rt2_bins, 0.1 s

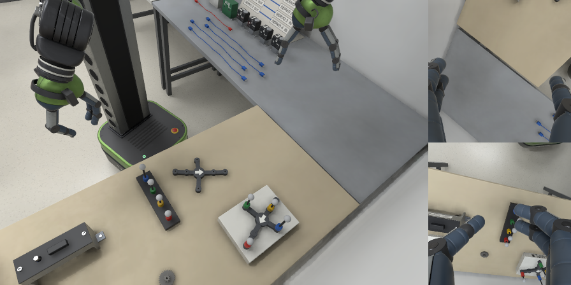R 430 -447 270, 0 4 -100, -1 100 4, 37, tips 0 -28 145, 12 27 147, -12 27 147. L 766 35 371, 32 -7 -95, -93 -20 -30, 126, tips 0 75 145, 12 -74 147, -12 -74 147. Base. Camera 882 -577 753, -30 51 -81, 79 61 9

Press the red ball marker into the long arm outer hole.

0 130 133 131 125 128 138 178 128 128 128 128 128 128 128 128 128 128 128 128 128 128 128 0 128 128 128 128 128 128 128 128 128 128 128 128
